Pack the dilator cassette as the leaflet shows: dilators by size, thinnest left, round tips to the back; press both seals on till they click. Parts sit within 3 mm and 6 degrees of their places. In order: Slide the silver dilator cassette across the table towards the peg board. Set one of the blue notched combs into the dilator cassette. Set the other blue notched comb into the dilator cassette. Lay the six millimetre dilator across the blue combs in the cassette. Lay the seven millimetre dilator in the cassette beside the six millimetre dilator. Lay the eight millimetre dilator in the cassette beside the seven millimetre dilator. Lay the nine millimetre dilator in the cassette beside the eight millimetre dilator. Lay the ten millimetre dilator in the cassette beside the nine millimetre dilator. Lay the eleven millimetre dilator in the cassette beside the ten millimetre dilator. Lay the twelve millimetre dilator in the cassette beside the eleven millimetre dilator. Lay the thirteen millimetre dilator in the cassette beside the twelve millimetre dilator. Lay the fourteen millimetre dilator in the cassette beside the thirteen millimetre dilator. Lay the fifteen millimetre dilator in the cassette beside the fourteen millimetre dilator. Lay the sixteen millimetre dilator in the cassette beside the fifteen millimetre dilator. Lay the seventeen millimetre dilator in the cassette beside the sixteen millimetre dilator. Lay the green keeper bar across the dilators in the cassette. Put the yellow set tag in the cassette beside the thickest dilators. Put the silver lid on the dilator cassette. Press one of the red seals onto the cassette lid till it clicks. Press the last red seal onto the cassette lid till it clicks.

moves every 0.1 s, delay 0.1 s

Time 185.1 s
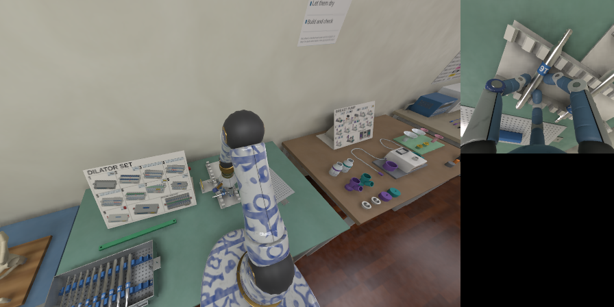C544 R499683368501600501466499594025t500480647i518510646m483511646e508553324

hold
Rt500505500i501500500m503498501
hold
Rt500501499m503497500
Rt500502499
Rt500508496i492495496m508494495
Rt500515494i484491492m515490491
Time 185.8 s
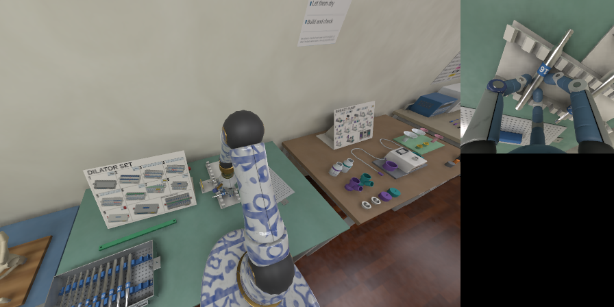C544 R499684368501600501466499594023t500481647i518511646m485510647e508553324

Rt500519491i480488489m520487487
Ri486489492m516487490
Ri490490493m512488491
hold
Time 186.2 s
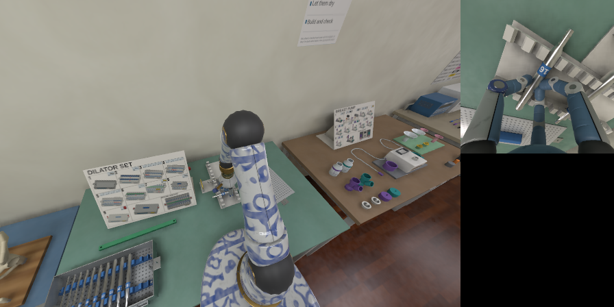C544 R498684368501600501466499594009t500483647i507508642m495508643e508553324

hold
R500487500
R500474499500499500500
R496464496500498500500
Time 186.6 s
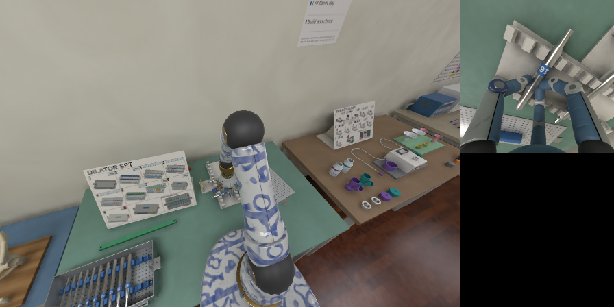C544 R499682368501600501466499594009t500483647i507508642m495508643e508552323

R491461491499495500500
R481468482499490501500
R472479472500486501500
R464489463500482501500
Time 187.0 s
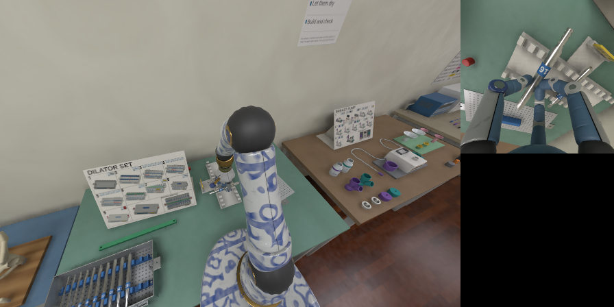C544 R494667364500600501458499591009t500483647i507508642m495508643e511544312

R458495457499478501500
R456498455499477501500
R456499455499477502500
R456499455499477502500
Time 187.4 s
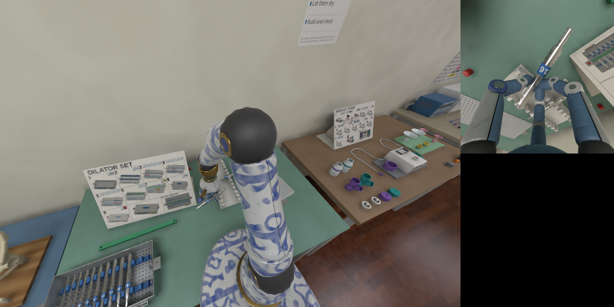C544 R477665347498600501433498574009t500483647i507508642m495508643e508540303

R456499455500477502500
R455498455500477502500
R455498454500477502500
R456499455500478503500
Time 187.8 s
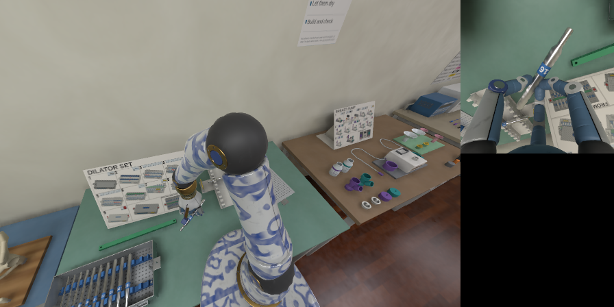C544 R458664328496600500412497548009t500483647i507508642m495508643e503539297

R456499456500478503500
R456499455500477502500
R455499455500477502500
R456499455500477503500
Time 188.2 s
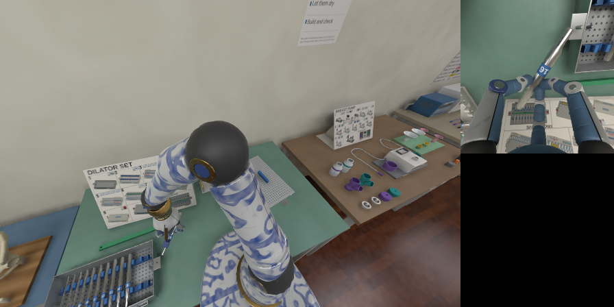C544 R439664309494600499402494516009t500483647i507508642m495508643e495541294

R456499455501477503500
R457500456501478503500
R459503458501479503500
R468510467501483503500
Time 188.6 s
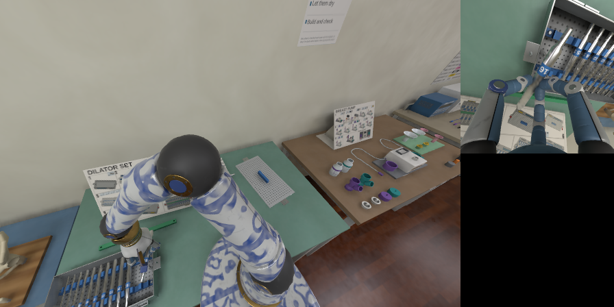C544 R420664290492600498402492483009t500483647i507508642m495508643e484546291

R479516478500489502500
R489516489500494501500
R495514496
R499509499
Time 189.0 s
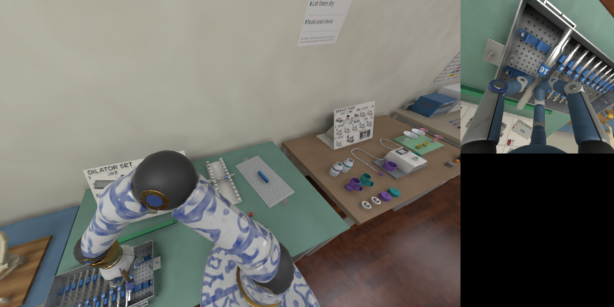C544 R410670279490600498407490465009t500483647i507508642m495508643e474552289

R500506500
R500502500
hold
hold
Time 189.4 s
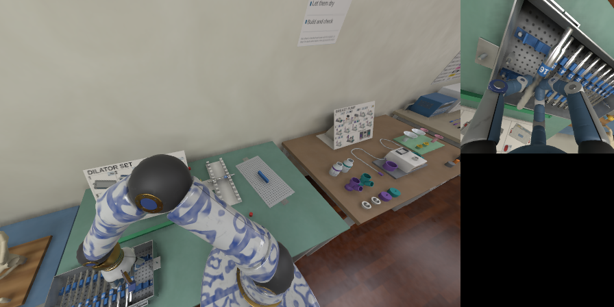C544 R409674279490599498407490464009t500483647i507508642m495508643e472554289

hold
hold
R501508500500501500500
R502516500501502501500
R502520500
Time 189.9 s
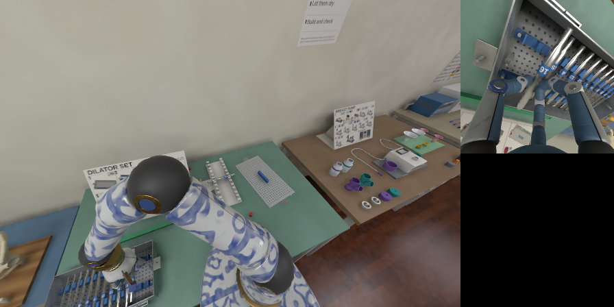C544 R409676279490599498407490465009t500483647i507508642m495508643e471554289

R501518500
R501513501
R500507500
R501503499
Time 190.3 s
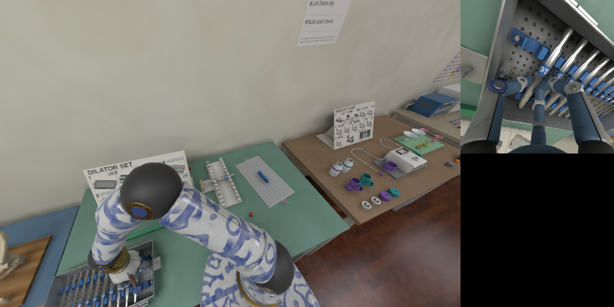C544 R410683279489599499407489466009t500483647i507508642m495508643e468558288

R501501500m510490492
Rt500512494i496494497m505493496
R501500501t500503498i504499502m495499501
Rt500496500i511503504m488504504
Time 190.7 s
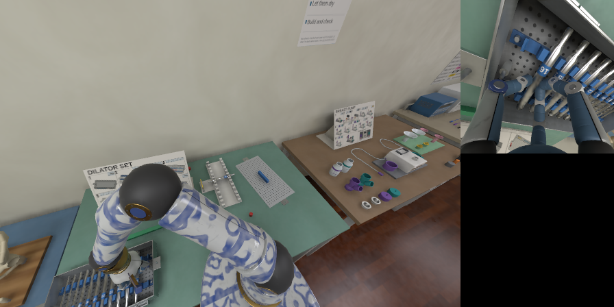C544 R410684279489599499407489466009t500483647i507508642m495508643e467558288

Rt500495500i512503504m486504504
Rt500495500i513502504m486504504
Rt500498500i509501502m488501502
R500498500i506501502m492500502
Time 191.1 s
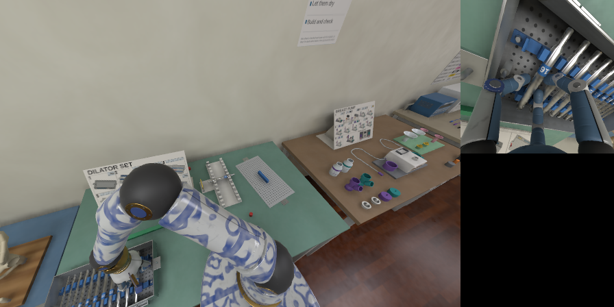C544 R410684279489599499407489466027t500478646i518511646m483512646e467558288

R500488500t500501500m494500501
R500476500
R501466501i499500500m501499500
R502462503500499499500i497499499m505499499
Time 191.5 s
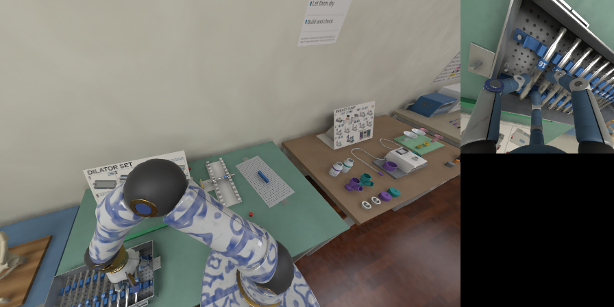C544 R410677279489599499407489466033t500478646i522511648m476511647e470555288

R506464510500495499500i496499499
R512469519501492499500
R522479532501487499500
R529489543502483499500m501500500
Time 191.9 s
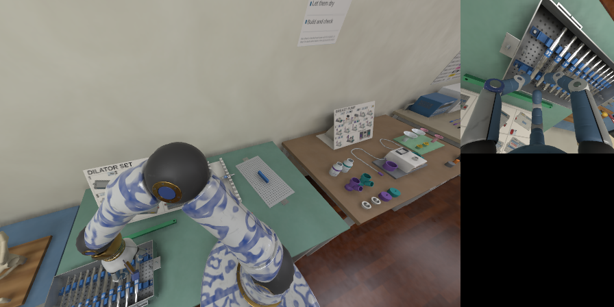C544 R414662285490599499410490458027t500479646i519510647m481511647e480548290

R533497550502480499500
R535500552502479499500
R536501552502478498500e523495518
R536501553503478498500
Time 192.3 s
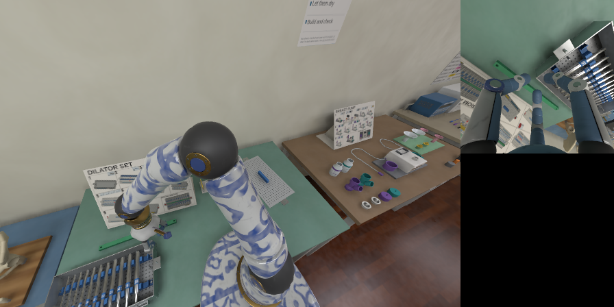C544 R429661306491600499426492433027t500479646i519510647m481511647e492544299

R536502553503478498500
R535502553502478499500
R535501552502478499500
R536501553502479498500
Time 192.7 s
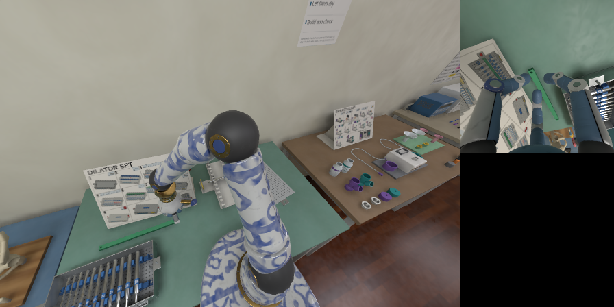C544 R444662328493600499451496413027t500479646i519510647m481511647e502544307

R536501553502479498500
R536502553502478498500
R536501553502478499500
R535501552502478499500
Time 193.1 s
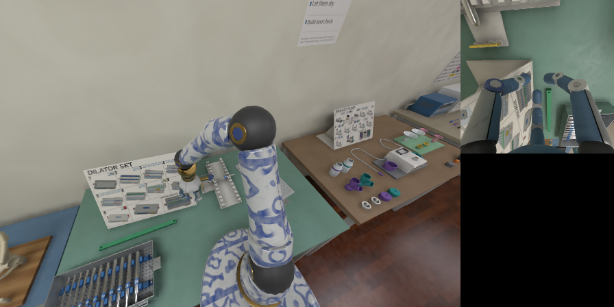C544 R460663350496600499481498402027t500479646i519510647m481511647e512546317

R536502552502478498500
R535502552502478498500
R535503552502479499500
R534506550502480499500
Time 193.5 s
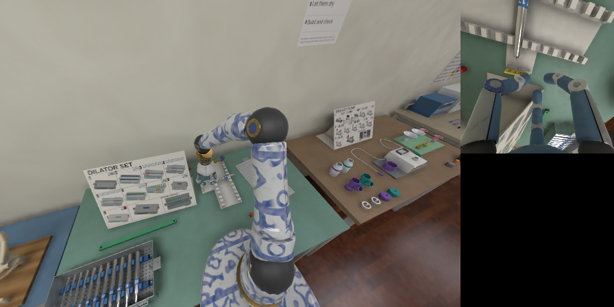C544 R475663373499600499513500401027t500479646i519510647m481511647e522552327

R527513539502484499500
R518518527501489499500
R509518514501494499500
R503515506
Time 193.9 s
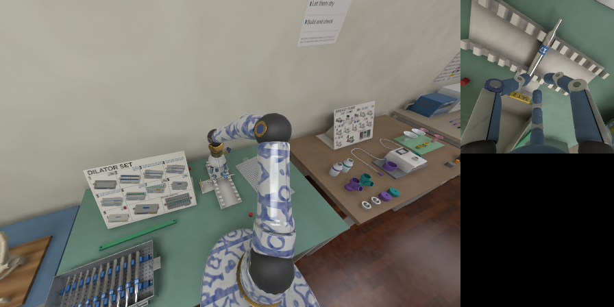C544 R486669388500600500534500406027t500479646i519510647m482511647e529561335

R500510501501499500500
R500506500
R500503500
R500501500
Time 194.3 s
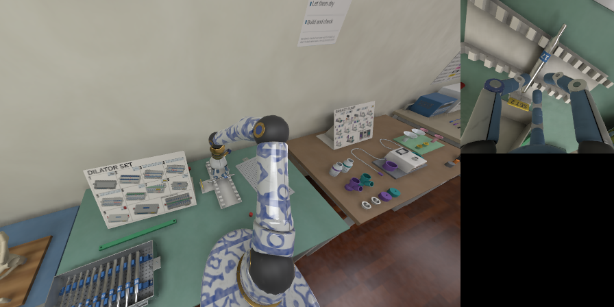C544 R486673388500600500535500406027t500479646i519510647m481511647e529564338

hold
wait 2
R501510500500500499500
R502521500
R501524501
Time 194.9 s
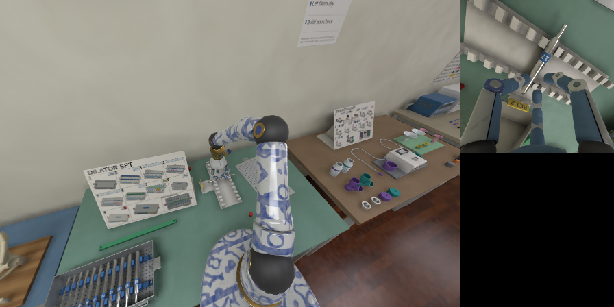C544 R486675389501600501535500406027t500479646i519510647m481511647e528565339

R500520500
R501513500
R500508499
R499505500m495501502
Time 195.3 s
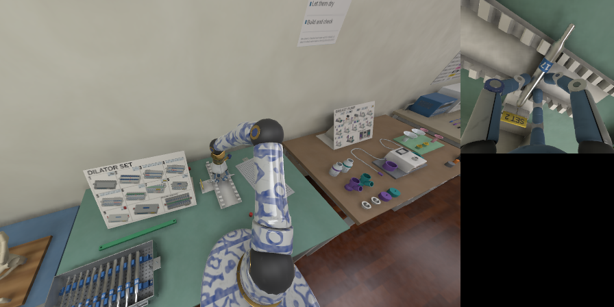C544 R487683389501600500535500406024t500479646i519510647m486510645e527569342

hold
Rt500505500i495498500m499498502
hold
Rt500502500i495497500m499498502
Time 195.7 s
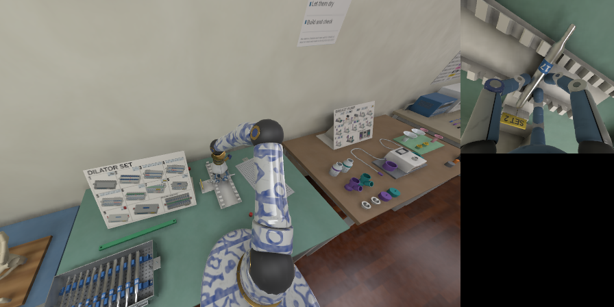C544 R487684389501600500535500406022t500479646i518510647m488510645e527569342

Rt500502499i499498499m497499501
Rt500509496i491493495m505493497
Rt500517492i483488489m513489491
Rt500521489i478486485m518485486
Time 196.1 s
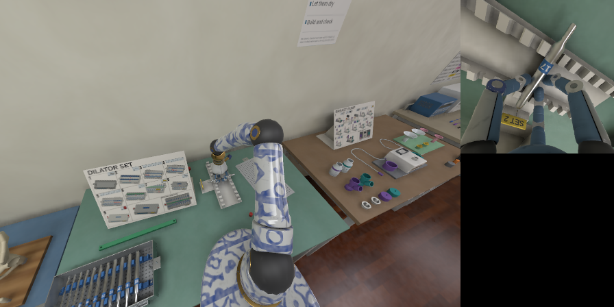C544 R487684389501600500535500406017t500480647i514509647m490509645e527569342

Ri484487488m515486487
Rt500518491i488489491m511489491
Rt500515493i492491494m507491495
hold
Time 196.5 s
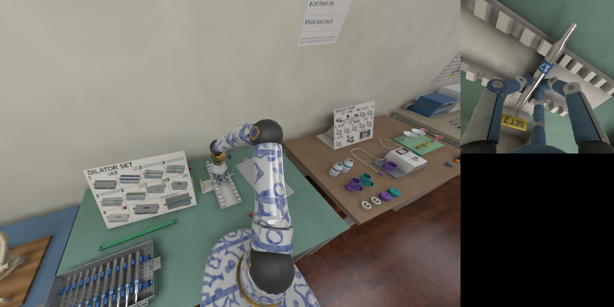C544 R487685389501600500535500406009t500481647i506508643m495507642e527569342

hold
R500487500m508491494
R500473499500501500500
R499461493500502500500t500517492i490491493m509490493
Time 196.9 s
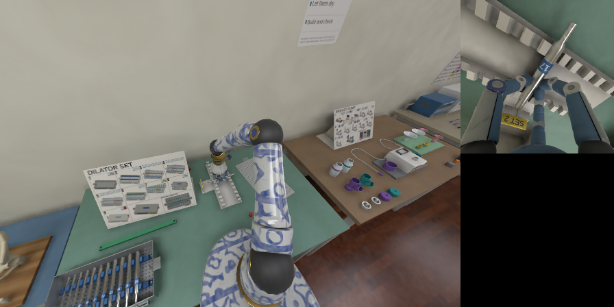C544 R487683389501600500535500406010t500481647i507508643m494508643e527568341

R498457486500504499500
R494463472500508499500t500518491i488489491m511489491
R491473458500512499500t500520490i486488490m513488490
R485482447500516499500t500521490i485487489m514487489
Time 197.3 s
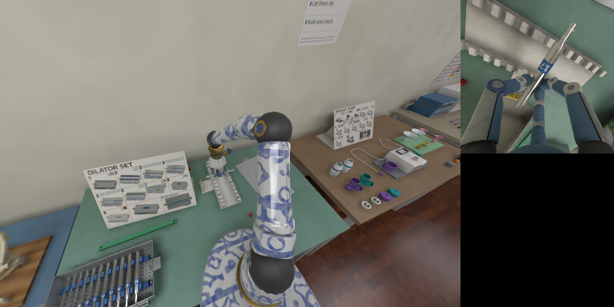C544 R485667382502600501529501404010t500481647i506508643m494508643e528557332

R481489441500519498500t500521489
R477494439500521498500
R473495440500522499500
R469496443501522499500
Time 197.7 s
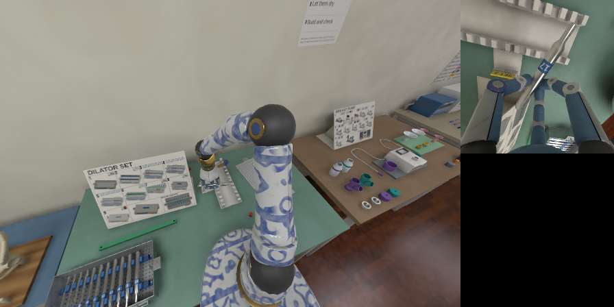C544 R478662359504600502502502400009t500481647i506507643m494507643e521545317

R465498444501522499500
R462500446500523499500
R460501448500524499500
R458501451501523499500
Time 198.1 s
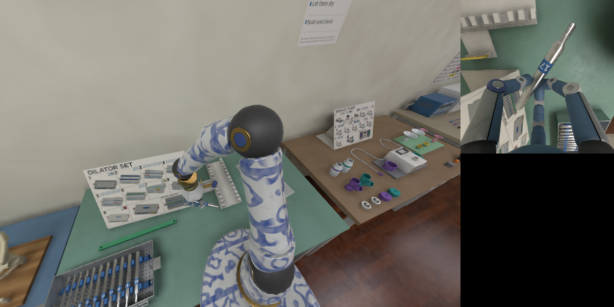C544 R463661335506600503470505405009t500481647i506507643m494507643e511541307

R457502452502523499500
R457503452502523500500
R456503452502524500500
R456502453502523500500
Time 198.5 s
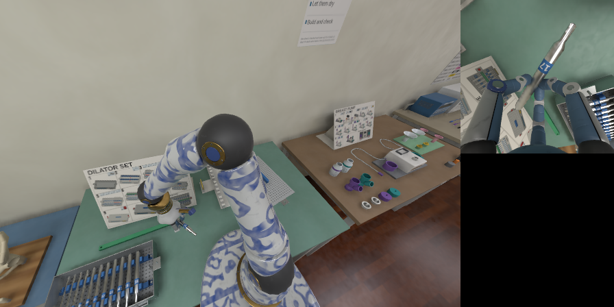C544 R445662315508600504440509421009t500481647i506507643m494507643e497543302

R456503453502523500500
R457505453502523500500
R459507455502523500500
R467513464502518501500
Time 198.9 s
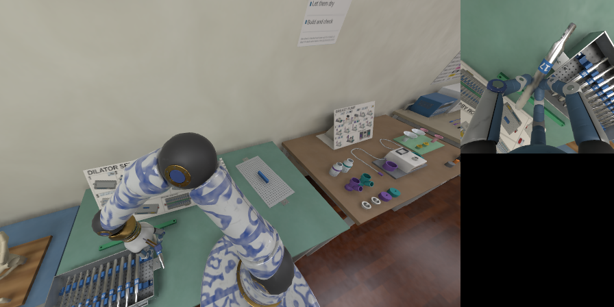C544 R426664295511599505417512446009t500481647i506507643m494507643e481549296

R477518475502512501500
R489518488501507501500
R496515495
R499510499
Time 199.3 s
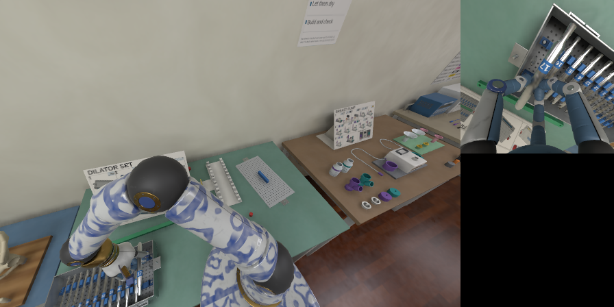C544 R415671283512599506408513464009t500481647i506507643m494507643e470557291

R500505500
R500502500500500500500
hold
hold
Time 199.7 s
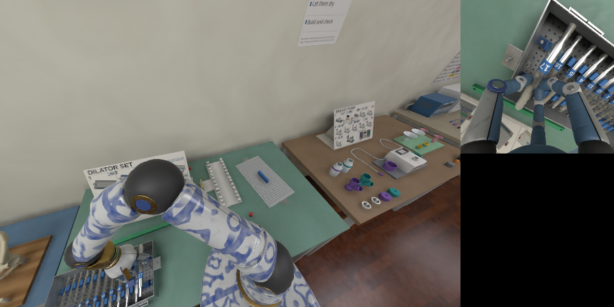C544 R415674283511599506407512465009t500481647i506507643m494507643e468558291

hold
hold
R501508499
R501516498499500500500
R501519499
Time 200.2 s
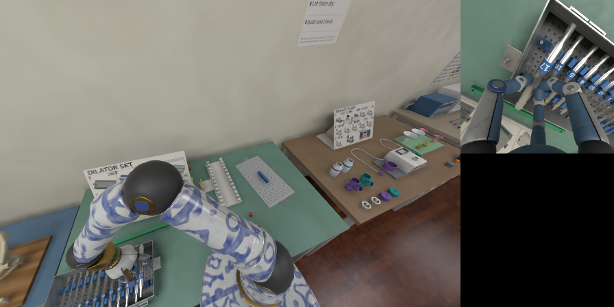C544 R415677283511599506407512465009t500481647i506507643m494507643e467559291

R501517500
R501513500
R500508500
hold
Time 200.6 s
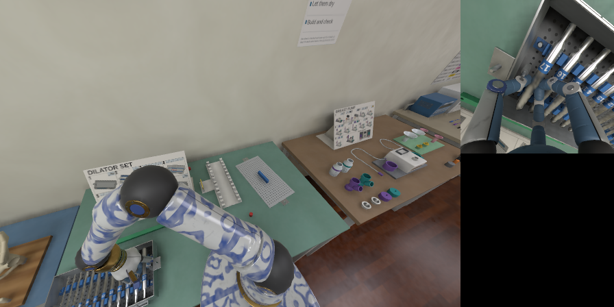C544 R415684283511599505407512465009t500481647i506507643m495507643e464563291

R500502499t500521489i486488489m514489489
R500502499t500516492i492492493m508492494
R501502499t500505497i504499500m496499500
Rt500498499i512504503m487504503
Rt500497500i514504504m485505504
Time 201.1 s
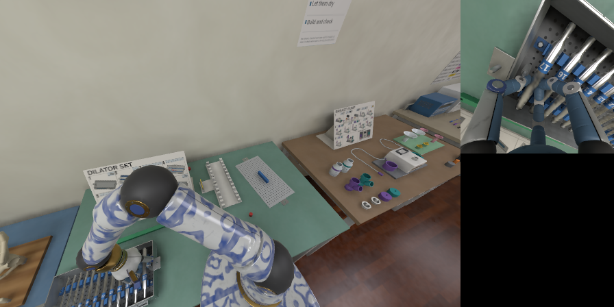C544 R415684283511599505407512464009t500480647i506507643m494507643e463563291

Ri516505505m484505505
Rt500498500i517506505m484506506
Rt500498500i516507505m483507506
Ri516508505m481507506
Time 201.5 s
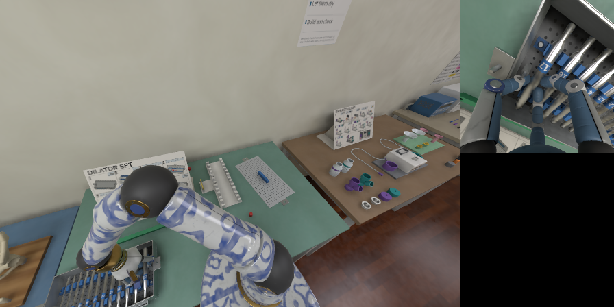C544 R415684283511599505407512464017t500479647i513507644m489507643e463563291

R500502499500501499500i515508505m480508506
R500503499t500497500i514509504m478508506
Ri512509504m477509506
Rt500496501i511510504m476509507
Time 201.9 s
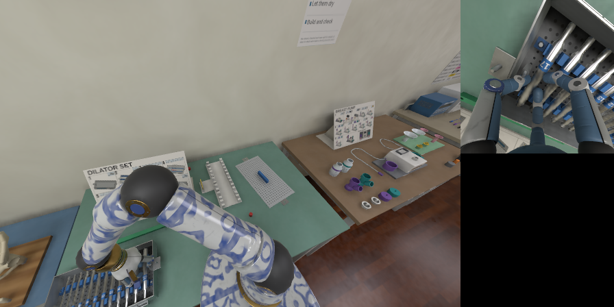C544 R415683283511599505407512464022t500479646i520508646m488508644e463563291

R500502499i510511504m474510507
R500492499m473510507
R500480499t500491502i512513503m469512505
R500472501t500487502i512513501m470513502
R500468503500499500500t500491501i504506499m480509500
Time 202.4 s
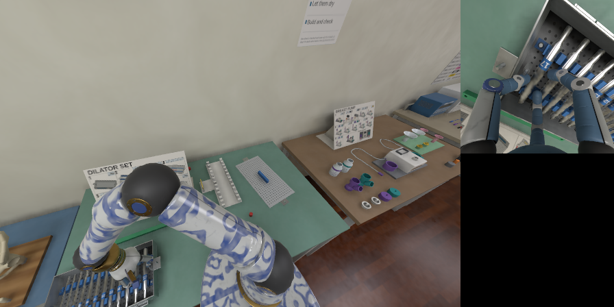C544 R415679282511599505407512464041t500476646i528515649m473514649e466561291

R499474507499491500500t500498500i496497498m508498498
R497483513498484500500t500503499i492493498m517494498
R496492521498476501500i493494498m518493498
R495498525498471501500
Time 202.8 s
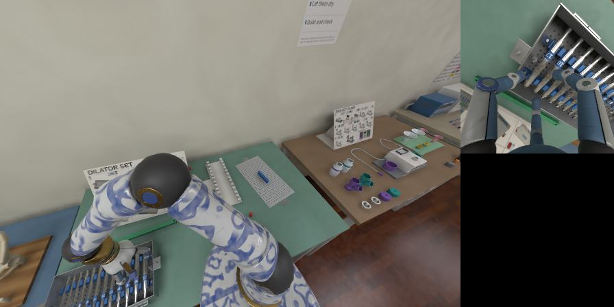C544 R415669286510599505412511453055t500469647i530518648m464519648e471556293

R495500526497468501500i498498499m505498499
R495501527497467501500
R495501527498467502500
R495501526499468502500
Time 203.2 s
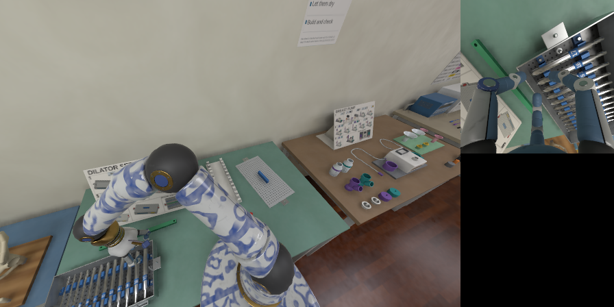C544 R413668296507600505442508419043t500471647i526515647m474515647e473558302

R495502526499468502500
R495503526499468502500
R496505526499468502500
R496507525500468502500
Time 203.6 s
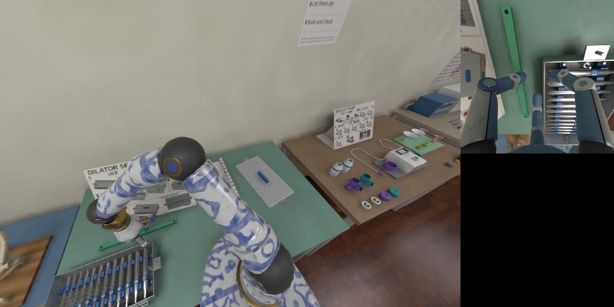C544 R410669308502600505486505401043t500471647i526514646m474515647e475561311

R496511522501471501500
R496513519501475501500
R498513512500484501500
R500512505500492501500
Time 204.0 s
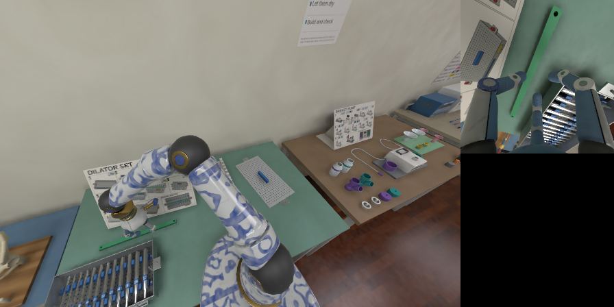C544 R409674317499600505529505404043t500471647i526514646m474515647e476566318

R500509501
R500506501
hold
hold
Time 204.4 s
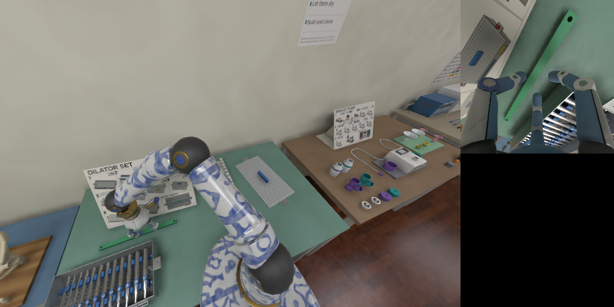C544 R409678319499600505535505407043t500471647i526514646m474515647e476569320

hold
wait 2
R490505496
R480510492
R476513490
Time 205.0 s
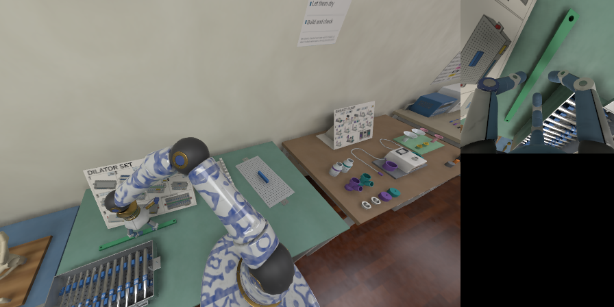C544 R407679318498600505535505407043t500471647i526514646m474515647e474570320

R478512490
R485513493500499501500
R493514497
R498511500
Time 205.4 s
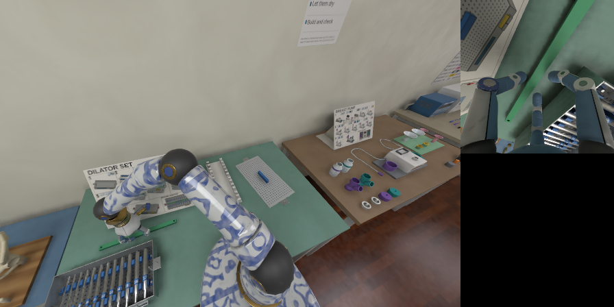C544 R398684315499600505536505407043t500471647i526514646m474515647e467577318

R500507500
hold
hold
hold
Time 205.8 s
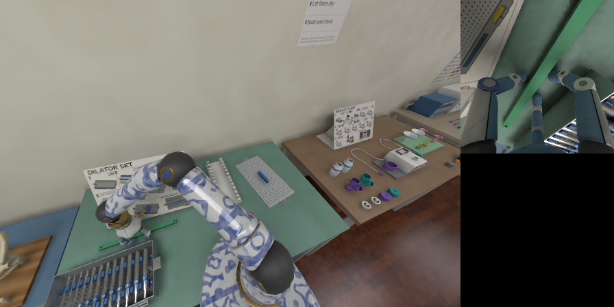C544 R398688315498600505536505407042t500471647i526514646m474515647e465579318

R500500500t500503500i498499500m503499500
Rt500508500i493496500m508496500
Rt500512500i490495500m510494500
Rt500501499i498499499m502498499
Rt500507497i491495496m509494496
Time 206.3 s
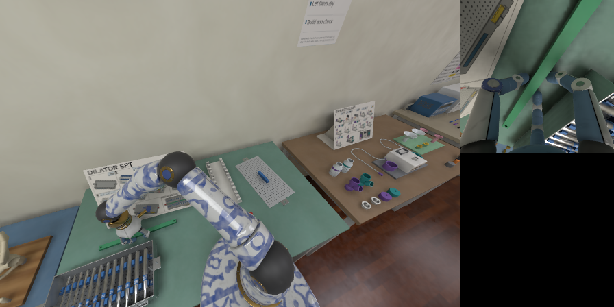C544 R398688315498600505536505407030t500478647i521512647m480512647e465579318

Rt500512494i486491492m515491491
Rt500517493i481489490m520488489
Ri485490492m515490491
hold
